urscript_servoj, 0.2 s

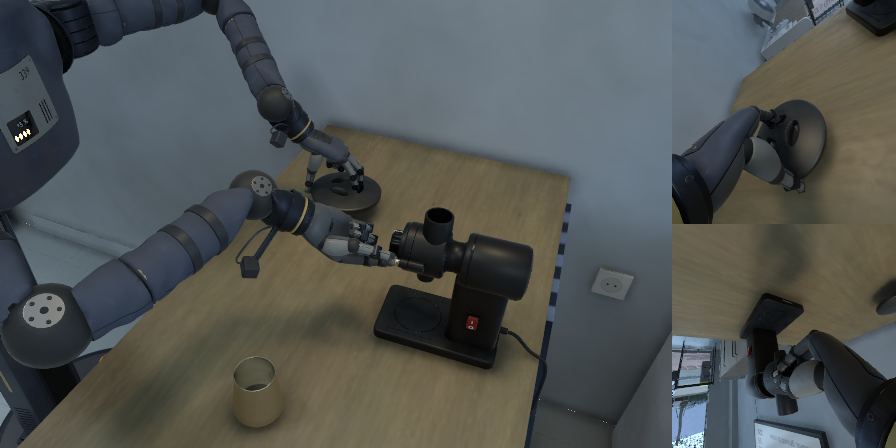R joints 63 24 -73 90 15 -60 -78, 710 -71 167, 98 -20 0, 10 54 -84, 0, tips 14 35 124, 16 56 125, 7 44 67, -9 40 59, -21 40 54. L joints 94 55 -123 108 -146 49 -91, 570 277 48, 8 1 -100, -99 -9 -8, 88, tips 14 8 124, 23 -94 125, 6 -96 126, -10 -42 56, -22 -42 51. Torso joints 730. Base. Camera 730 -697 717, -12 78 -61, 99 16 1
servoj([1.0977, 0.4153, -1.2722, 1.5773, 0.2622, -1.0459, -1.3566]) # right
rq_move(255) # right
set_thumb([0.014, 0.035, 0.124]) # right
set_index([0.016, 0.056, 0.125]) # right
set_middle([0.007, 0.044, 0.067]) # right
set_ring([-0.009, 0.040, 0.059]) # right
set_little([-0.021, 0.040, 0.054]) # right
servoj([1.6439, 0.9673, -2.1438, 1.8796, -2.5556, 0.8474, -1.5963]) # left
rq_move(20) # left
set_thumb([0.014, 0.008, 0.124]) # left
set_index([0.023, -0.094, 0.125]) # left
set_middle([0.006, -0.096, 0.126]) # left
set_ring([-0.010, -0.042, 0.056]) # left
set_little([-0.022, -0.042, 0.051]) # left
set_torso([0.730])
set_base([0.000, 0.000, 0.0000])

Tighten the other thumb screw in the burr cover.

servoj([1.0376, 0.4466, -1.2217, 1.6018, 0.2143, -0.9377, -1.2612]) # right
rq_move(254) # right
set_thumb([0.016, 0.047, 0.120]) # right
set_index([0.018, 0.046, 0.122]) # right
set_middle([0.007, 0.044, 0.064]) # right
set_ring([-0.010, 0.041, 0.057]) # right
set_little([-0.021, 0.040, 0.053]) # right
servoj([1.6436, 0.9675, -2.1438, 1.8791, -2.5565, 0.8472, -1.5961]) # left
rq_move(60) # left
set_thumb([0.015, -0.012, 0.127]) # left
set_index([0.024, -0.082, 0.126]) # left
set_middle([0.004, -0.088, 0.126]) # left
set_ring([-0.011, -0.042, 0.056]) # left
set_little([-0.021, -0.041, 0.052]) # left
set_base([0.000, 0.000, -0.0005])
